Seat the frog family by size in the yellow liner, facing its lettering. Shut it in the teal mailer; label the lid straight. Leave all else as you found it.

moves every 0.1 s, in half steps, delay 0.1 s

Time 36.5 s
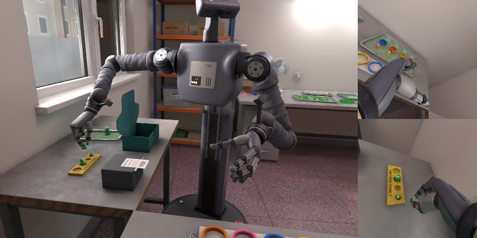C517 R398603478507599487436495424003t515535624i515561626m507545563r490542556l478541551e407528579 L529570386407525475472489595096t515512623i521394624m504394625r487393622l472396602e613593477

R537510442498506486500
R522518462
R510520480498500496500
R504516494
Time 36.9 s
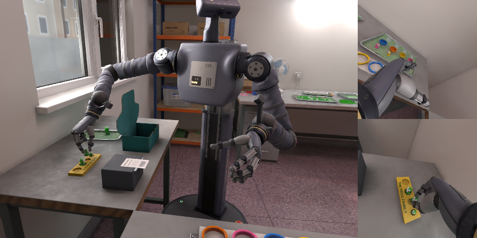C517 R406604465514598485430500428003t515535624i515561626m507545562r490542556l478541551e406539568 L529570386407525475472489595096t515512623i521394624m504394625r487393622l472396602e613593477

hold
hold
hold
R502502500506504506500
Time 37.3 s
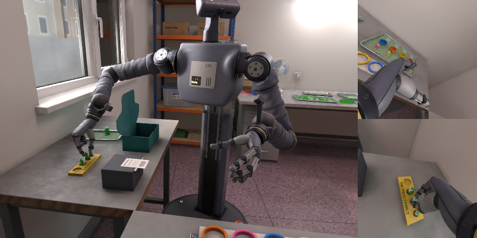C517 R406606464515598485430500428003t515535624i515561626m507545562r490542556l478541551e406540568 L529570386406525475472489595096t515512623i521394624m504394625r487393622l472396602e613593477

R504502500512508512500
R508502498514510514500
R506504498514510512500
R504506498510506510500
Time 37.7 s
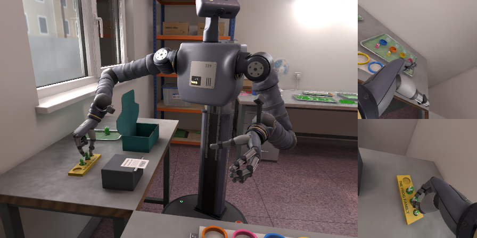C517 R407607464508599491427500432003t515535624i515561626m507545562r490542556l478541551e406543564 L529570386407525475472489595096t515512623i521394624m504394625r487393622l472396602e613593477

R502508498508502508500
R504508498
R504506496
R500506500494500494500
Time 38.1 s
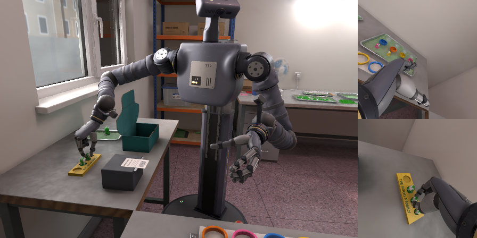C517 R407608464503600497425500434003t515535624i515561626m507545562r490542556l478541551e406546560 L529570386407525475472489595096t515512623i521394624m504394625r487393622l472396602e613593477

R496508506486500488500
R492508510482500484500
R494506508482500484500
R496504504
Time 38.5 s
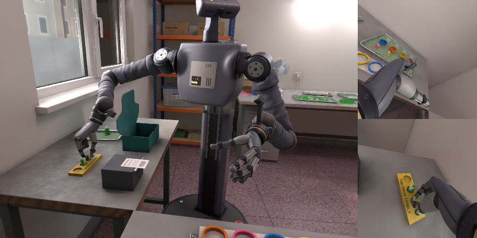C517 R407610464510599489425500434003t515535624i515561626m507545562r490542556l478541551e406544564 L529570386406525475472489595096t515512623i521394624m504394625r487393622l472396602e613593477

hold
hold
hold
Rt501511496i502488496r500501499
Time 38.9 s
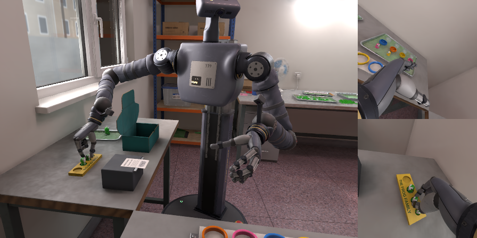C517 R407610465513598484425500434003t515535624i515560626m507545562r490542556l478541551e407543567 L529570386406525475472489595096t515512623i521394624m504394625r487393622l472396602e613593477

Rt501504499i501496499r500501500
Rt500499500i500501500r500499500
Rt500498500i499502500r500499500
Rt500497500i499503500
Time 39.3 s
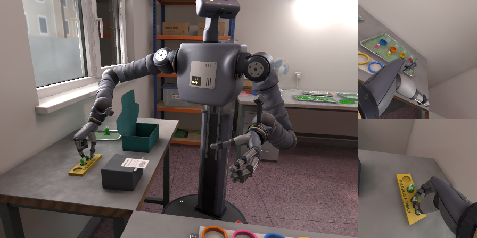C517 R407610465513598484425500434006t515533625i516562626m507545562r490542556l478541551e407543567 L529570386407525475472489595096t515512623i521394624m504394625r487393622l472396602e613593477

R500500500t500496500i499504500
Rt500495500i500504500m500499505r500499502l500500503
Rm500499504r500499506l500499503
Rm500499507r500499505l501498506
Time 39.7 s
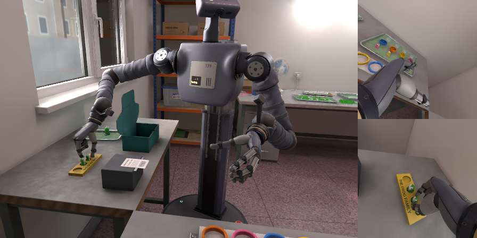C517 R407611465514598484425500434012t515528625i515566626m507544565r490541558l478541553e407543567 L529570386407525475472489595096t515512623i521394624m504394625r487393622l472396602e613593477

Rm500500504l500499503
R500494502r500500502l500500503
R494470512504494500500m500500502r500500502
R486444526510486500500r500500502l501500502
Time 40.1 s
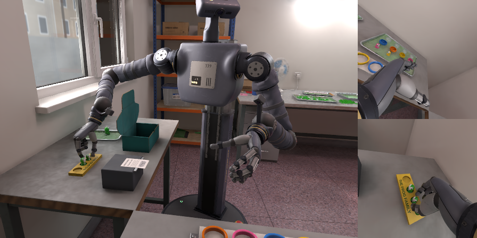C517 R407609465514598485426500433014t515527624i515567626m507544570r490540563l478540557e406543567 L529570386407525475472489595096t515512623i521394624m504394625r487393622l472396602e613593477

R478434550516476502500m499500502r500500502
R473438574518470502500t500497500i500503500m499500502r500500502
R471450590518470502500t500495500i500505500m500500502r500500502l500500501
R473460598516472504500m500500502
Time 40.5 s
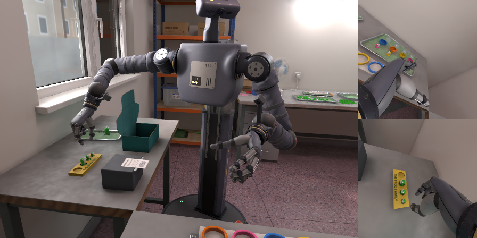C517 R401596478514599499438507422016t515526625i515569626m506543572r490540565l479540559e406530575 L529570386406525475472489595096t515512623i521394624m504394625r487393622l472396602e613593477

R477472604514478504500m500500502
R481480608512484504500
R487488612508490504500e549416560
R491496614506494504500e554418556
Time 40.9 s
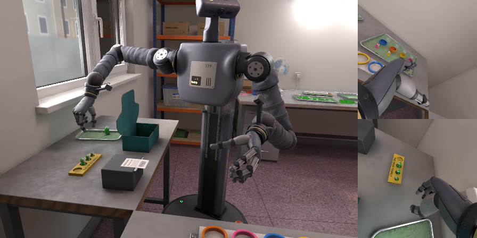C517 R396591501510599510450514414021t515522624i515572626m506543574r490540566l478540559e413511590 L529570386406525475472489595096t515512623i521394624m504394625r487393622l472396602e613593477

R499502614502502504500e560422551
R505510614498510506500
R515518612494518508500
R525524606490524508500
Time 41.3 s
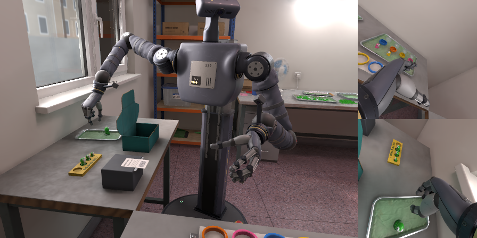C517 R396591523506599510448512415021t515522624i515572626m506543574r490540566l478540559e426494601 L529570386406525475472489595096t515512623i521394624m504394625r487393622l472396602e613593477

R529526582488526508500
R528528556490526506500
R522526532494518504500
R514522514496512502500
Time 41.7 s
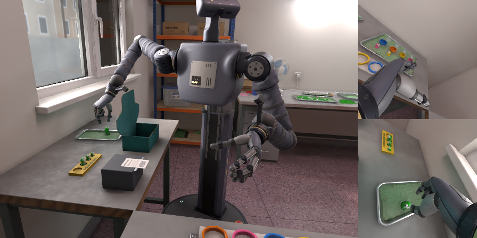C517 R401597541501600501433502426021t515522624i515572626m506543574r490540566l478540559e442497614 L529570386406525475472489595096t515512623i521394624m504394625r487393622l472396602e613593477

R506514504
hold
R500502500
hold
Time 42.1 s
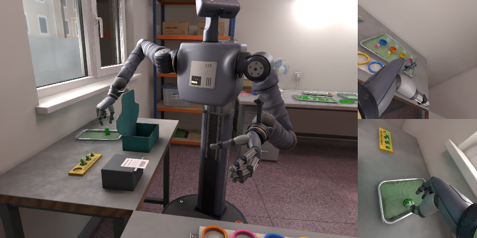C517 R403600542501600499429500429021t515522624i515572626m506543574r490540566l478540559e445502618 L529570386407525475472489595096t515512623i521394624m504394625r487393622l472396602e613593477

R500500500
hold
R500504500
R500522500
R500540500502500502500
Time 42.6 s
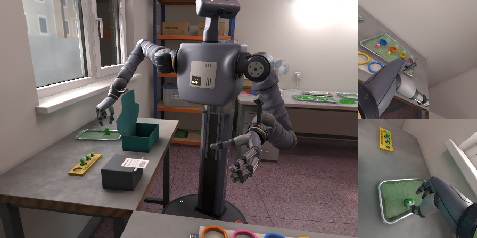C517 R403601542500600500429500429021t515522624i515572626m506543574r490540566l478540559e445503618 L529570386406525475472489595096t515512623i521394624m504394625r487393622l472396602e613593477

R500540500
R500528500t501502500i500497500
R500516500t501506499i500493499m500500499r500500499l501500499
Rt500502500i499498500m500501500r501500500l501499500
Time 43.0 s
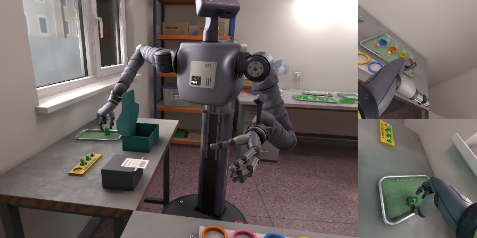C517 R403608542500600500429500429020t515523624i515572626m506543574r490540566l478540559e444510618 L529570386407525475472489595096t515512623i521394624m504394625r487393622l472396602e613593477

Rm500501500r500500501
Rt500502500i500496500m500500501r500500501l500500501
Rt500504500i501493500
Rt500505500i501493500
Rt500504500i501494500
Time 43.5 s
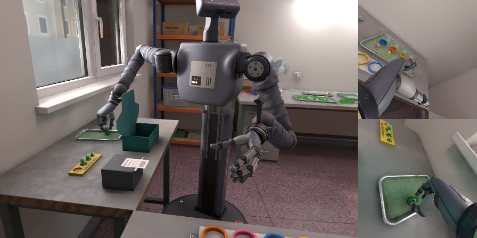C517 R403608542500600500429500429013t515527624i515565626m506544575r490540566l479539560e443511618 L529570386407525475472489595096t515512623i521394624m504394625r487393622l472396602e613593477

Rt500502499i500495498r500500499
Rt501508498i501491497m500500498r500500498l500500498
Rt501514496i502487495m500500497r500500497
Rt501515496i502487496m500500497r500500497l501500497
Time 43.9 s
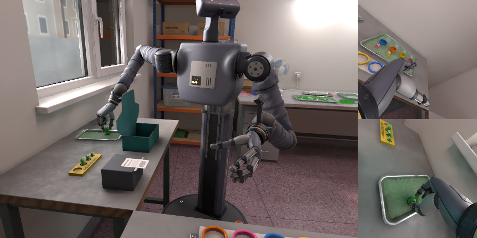C517 R403608542500600500429500429010t515528624i515562625m506544574r490540566l479539559e443511618 L529570386407525475472489595096t515512623i521394624m504394625r487393622l472396602e613593477

R500498498t501515496i502486496m500500497r500500497
R494482482500508498500m500500497r500500497l501501497e494500498
R486464460498516496500m500500497r500500497e482504490
R479466432498522494500t502515496m500500497r500500497l500500498e456522474
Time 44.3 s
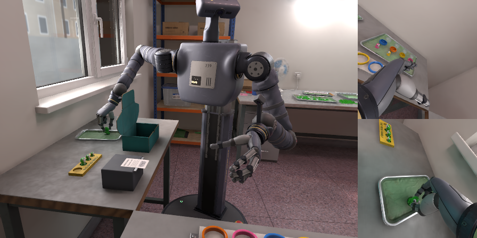C517 R402607541500600500428500431009t515529624i516561626m506544570r490540562l479540556e443511618 L529570386407525475472489595096t515512623i521394624m504394625r487393622l472396602e613593477

R475480410500526492500m500500497r500500497l500500498e426534455
R475488400500528492500e411540437
R477488398500528492500m500500497r500501498l500501498e411534421
R483486398502530494500
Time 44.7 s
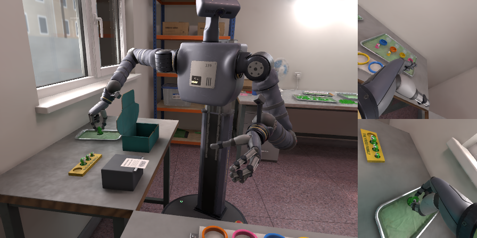C517 R398602523505600499416504445009t515529624i516561626m507544567r491540558l479540553e429517609 L529570386407525475472489595096t515512623i521394624m504394625r487393622l472396602e613593477

R489484398502532494500m500500497
R493482398502532496500m500501498r499501499l500501499
R499482398502532498500
R503480398504532500500
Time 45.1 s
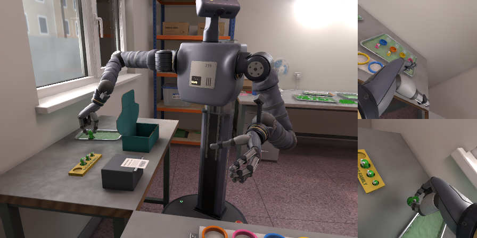C517 R395599502510599498406509466010t515529624i516562626m507544563r490541557l479541552e411520587 L529570386407525475471489595096t515512623i521394624m504394625r487393622l472396602e613593477

R507482400504534500500r500502499
R513484398504534500500e465492360
R517488398504534502500
R519492398504532506500
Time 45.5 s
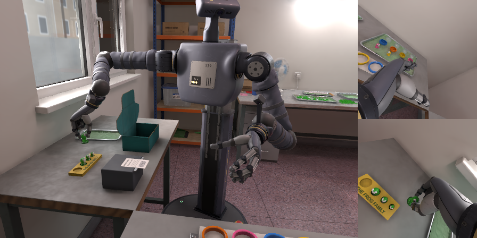C517 R396595482510599498401510488010t515529624i516562626m507545563r490543556l478542551e401520559 L529570386407525475471489595096t515512623i521394624m504394625r487393622l472396602e613593477

R521500400504532506500
R523510400504532508500
R523522404504530508500
R519534418502526508500
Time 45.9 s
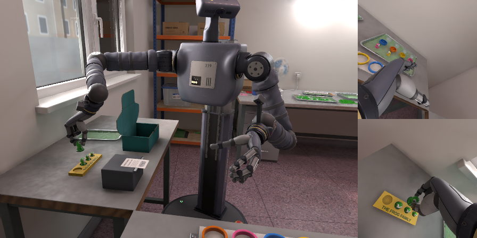C517 R400594461506600499401506512010t515529624i516562626m507545563r490543556l478542551e402521529 L529570386407525475471489595096t515512623i521394624m504394625r487393622l472396602e613593477

R515538438500522506500
R510534464500514504500
R504524484500508502500
R500514496
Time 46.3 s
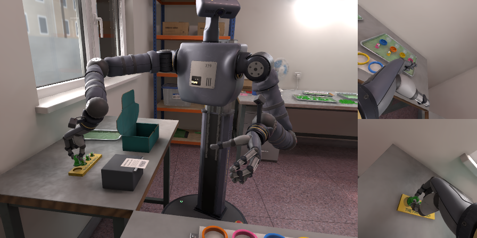C517 R404602444501600500405501531010t515529624i516562626m507545563r490543556l478542551e409527510 L529570386407525475471489595096t515512623i521394624m504394625r487393622l472396602e613593477

R500506498
hold
hold
hold
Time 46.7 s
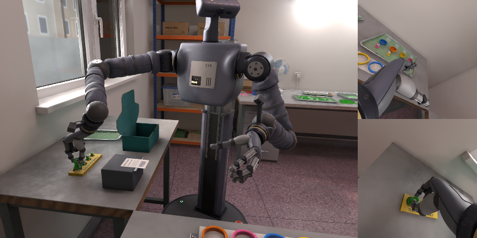C517 R404604443500600500406500533010t515529624i516562626m507545563r490543556l478542551e410528508 L529570386407525475472489595096t515512623i521394624m504394625r487393622l472396602e613593477

R496504498510504496500
R494506494522508492500
R498508492520506494500
R500510494512502496500
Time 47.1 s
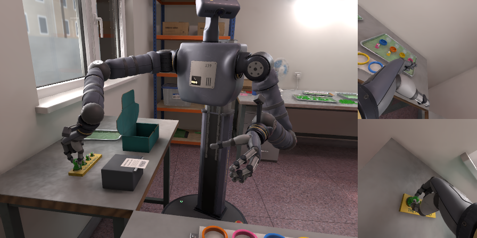C517 R404605443504599510407500536010t515529624i516562626m507545563r490543556l478542551e412529505 L529570386407525475472489595096t515512623i521394624m504394625r487393622l472396602e613593477

R498508496
R496504496500500500500
R498504500492500504500
R502506506486500506500
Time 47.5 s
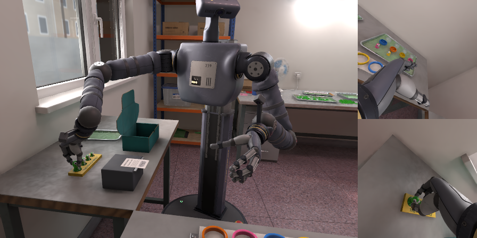C517 R403607442505599512407500537010t515529624i516562626m507545563r490543556l478542551e414530501 L529570386407525475472489595096t515512623i521394624m504394625r487393622l472396602e613593477

R504508510482500506500
R504508510482500506500
hold
hold
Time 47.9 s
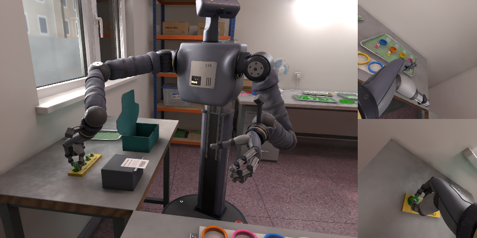C517 R404608443500600500407500536010t515529624i516561626m507545563r490543556l478542551e411530506 L529570386406525475472489595096t515512623i521394624m504394625r487393622l472396602e613593477

R500502500500500500500
hold
Rt502511497i501490497
Rt501504499i501497499
Rt500499500i500501500
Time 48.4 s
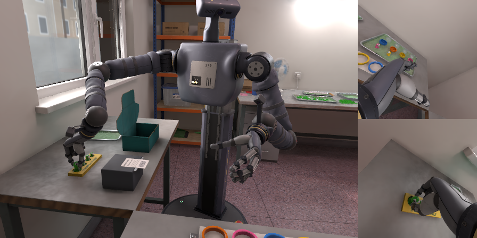C517 R404608443500600500407500536010t515529624i515562626m507545563r490543556l478542551e411530507 L529570386406525475472489595096t515512623i521394624m504394625r487393622l472396602e613593477

Rt500498500i500502500
Rt500497500i500503500
Rt500496500i500504500
Rt500495500i500506500m500498503r500498503l501498502
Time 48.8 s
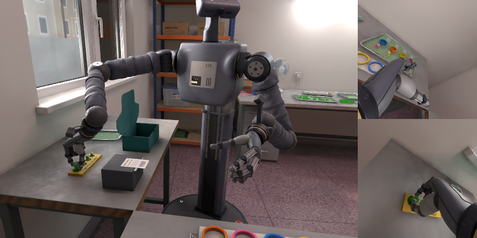C517 R404608443500600500407500536015t515526624i516565626m507545563r490543556l478542551e411530507 L529570386407525475472489595096t515512623i521394624m504394625r487393622l472396602e613593477

Rt500498500m500498507r500497504l501497503
Rm500499509r500499505l500498505
Rr500499503
R500496500m500501504l500500502
